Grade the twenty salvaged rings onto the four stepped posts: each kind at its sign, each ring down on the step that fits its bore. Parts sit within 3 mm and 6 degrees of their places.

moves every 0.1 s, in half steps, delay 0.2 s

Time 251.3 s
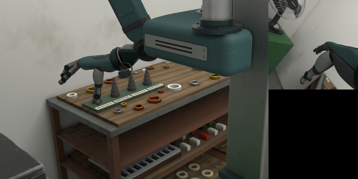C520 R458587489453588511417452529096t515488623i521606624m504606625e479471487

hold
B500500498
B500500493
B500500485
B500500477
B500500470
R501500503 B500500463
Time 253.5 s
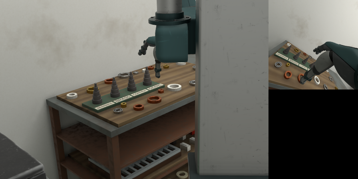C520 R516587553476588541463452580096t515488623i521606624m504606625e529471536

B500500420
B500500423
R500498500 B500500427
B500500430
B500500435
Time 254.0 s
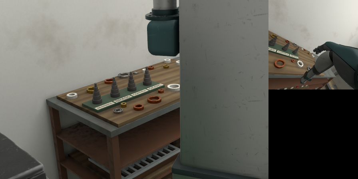C520 R547587562489588547488452587096t515488623i521606624m504606625e555471542

B500500440
B500500446
B500500451
R498500499 B500500458
B500500465
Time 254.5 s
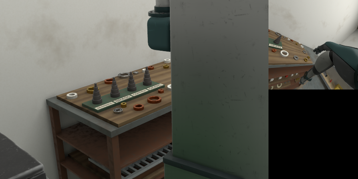C520 R571587562500588548507452588096t515488623i521606624m504606625e575471542

B500500472
B500500479
B500500486
hold
B504500503
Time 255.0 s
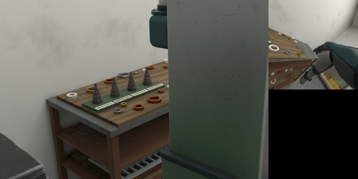C520 R582587561504588548516452587096t515488623i521606624m504606625e583471540

R498500499 B513500514
B525501526
B536501538
R501502504500500500500 B545502547
B553503555
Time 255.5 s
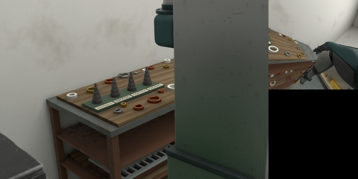C520 R581587569501588548510452587096t515488623i521606624m504606625e584471548

B559503562
B563504565
B566504569
B567504568
B565504567
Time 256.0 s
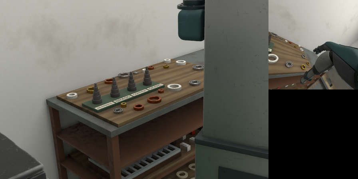C520 R573587596489588547489452587096t515488623i521606624m504606625e580471576

B562504564
B556503558
B549503550
B541502542
B531501530
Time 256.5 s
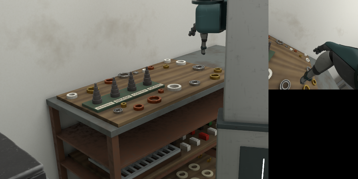C520 R559587620479588543469452582096t515488623i521606624m504606625e571471602

B519501519
B508501509
R501498496
hold
hold
